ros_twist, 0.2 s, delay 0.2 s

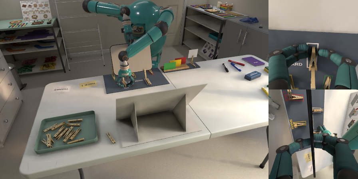R 436 91 980, 27 27 -93, 71 60 38, 1, tips 0 -11 129, 12 7 130, -12 7 131. L 596 123 745, 1 -1 -100, 63 -77 1, 24, tips 0 22 129, 12 -20 130, -12 -20 130. Base. Camera 1514 667 1451, -73 -38 -57, -44 90 -3

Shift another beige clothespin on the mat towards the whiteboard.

right_twist: {linear: {x: 0.000, y: 0.000, z: 0.000}, angular: {x: 0.00, y: 0.00, z: 0.00}}
right_gripper: {position: 0.000}
right_thumb: {thumb_x: 0.000, thumb_y: 0.000, thumb_z: 0.000}
right_index: {index_x: 0.000, index_y: 0.000, index_z: 0.000}
right_middle: {middle_x: 0.000, middle_y: 0.000, middle_z: 0.000}
left_twist: {linear: {x: 0.003, y: 0.004, z: 0.025}, angular: {x: 0.00, y: 0.00, z: 0.00}}
left_gripper: {position: 0.024}
left_thumb: {thumb_x: 0.000, thumb_y: 0.000, thumb_z: 0.000}
left_index: {index_x: 0.000, index_y: 0.000, index_z: 0.000}
left_middle: {middle_x: 0.000, middle_y: 0.000, middle_z: 0.000}
cmd_vel: {linear: {x: 0.000, y: 0.000}, angular: {z: 0.00}}
